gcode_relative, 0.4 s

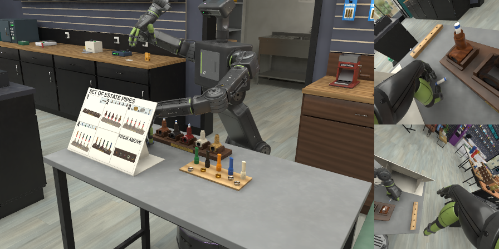R 409 -124 448, 0 0 -100, 100 0 0, 96, tips 15 -12 123, 21 106 124, 4 106 125, -13 107 122, -28 104 102. L 496 53 2, -13 3 -99, 2 100 3, 8, tips 17 -30 106, 18 -64 107, 7 -43 75, -10 -40 66, -21 -39 59. Base. Camera 1185 1418 642, -52 -78 -34, -83 55 1

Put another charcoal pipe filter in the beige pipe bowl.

T1 G91 G1 X-0.3 Y-0.2 Z0.1
T2 G91 G1 X0.1 Y0.2 Z-6.3 A0.0 B0.0 C0.0 S4.8
T2 M100 (thumb) 0.1 -5.2 -0.1
T2 M100 (index) 0.3 4.4 0.6
